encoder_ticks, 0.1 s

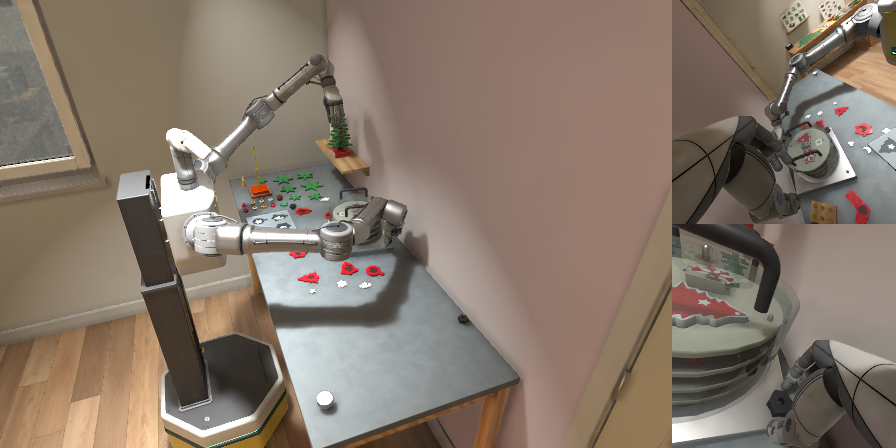R joints 79 41 -76 73 102 -46 -2, 780 -85 860, -14 13 -98, 68 73 0, 27, tips 14 21 134, 16 81 135, 7 47 80, -11 43 71. L joints 104 57 -55 48 124 -108 -54, 687 306 1258, 1 0 -100, -4 100 0, 38, tips 14 -24 134, 25 -78 136, 7 -78 136, -11 -78 131. Torso joints 631. Base. Camera 103 -1409 1845, 27 81 -52, 94 -34 -3
2948,2515,1180,2873,3203,1521,2023,27,14,21,134,16,81,135,7,47,80,-11,43,71,3235,2695,1418,2596,3463,821,1434,38,14,-24,134,25,-78,136,7,-78,136,-11,-78,131,631,0,0,2048

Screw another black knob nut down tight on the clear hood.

2953,2518,1183,2876,3205,1515,2025,26,13,20,134,16,81,135,7,47,79,-11,44,71,3235,2696,1418,2597,3464,821,1434,38,14,-24,134,25,-78,136,7,-77,135,-11,-78,131,631,0,0,2048
